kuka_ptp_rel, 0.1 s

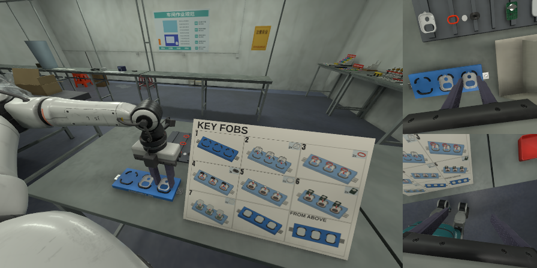R joints 131 51 -88 119 -50 106 -106, 300 -200 1072, 0 0 -100, 0 -100 0, 128. L joints 122 76 -121 132 -84 85 72, 325 309 858, 0 0 -100, 32 -95 0, 41. Torso joints 276. Base. Camera 145 47 1263, 70 44 -57, 53 -85 0

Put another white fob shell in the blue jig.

L: PTP_REL {A1 -0.46, A2 -0.01, A3 -0.21, A4 0.03, A5 -0.50, A6 -0.42, A7 0.05}
L: GRIP(39.6)
